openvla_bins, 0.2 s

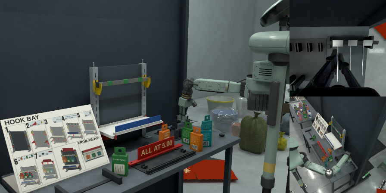R 250 147 1899, -13 94 31, 73 -12 67, 3. Base. Camera 575, 0 -98 -19

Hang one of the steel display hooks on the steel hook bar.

121 99 115 128 128 128 0 128 128 128
